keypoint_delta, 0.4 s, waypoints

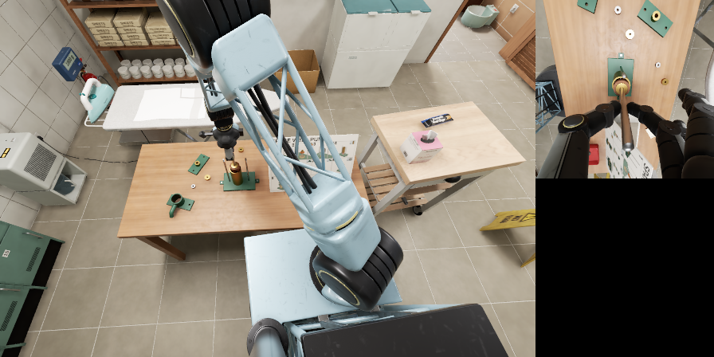R -159 804 590, 0 100 8, -5 -8 100, 6, tips 0 -17 175, 30 96 176, 0 12 177, -30 99 175. Base. Camera 1882, 0 87 49, 100 0 0

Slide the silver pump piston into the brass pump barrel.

R500510500499500506501500494t500513494i500500500m500479490r500500500 B500500500
